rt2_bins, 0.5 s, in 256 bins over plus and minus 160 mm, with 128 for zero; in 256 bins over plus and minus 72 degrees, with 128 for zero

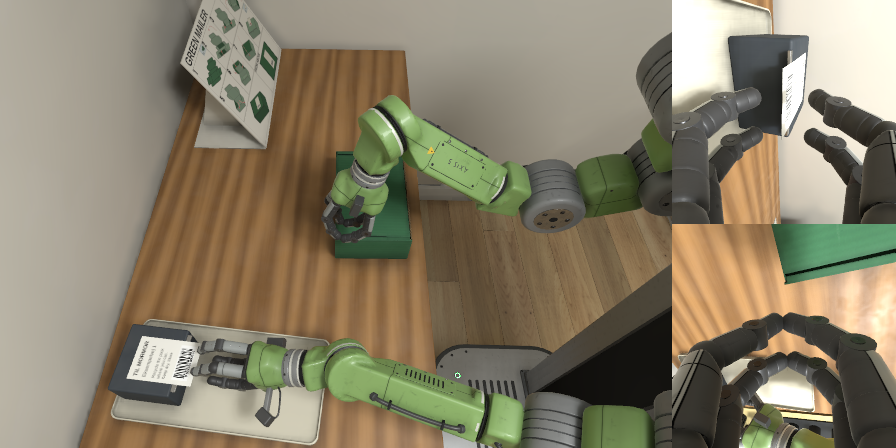R 515 -203 169, 26 5 -97, -95 21 -24, 0, tips 19 -7 146, 18 6 146, -18 9 146, -18 -4 145. L 741 37 88, 96 -8 -28, 28 -3 96, 36, tips 19 26 146, 18 -26 147, -18 -26 147, -18 26 146. Base. Camera 515 249 867, 1 -55 -83, -100 -3 0

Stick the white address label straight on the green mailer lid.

0 128 128 128 128 128 128 255 128 128 128 128 128 128 128 128 128 128 128 128 146 125 122 128 125 127 181 128 128 128 128 128 128 128 128 128 128 128 128 128 128 128
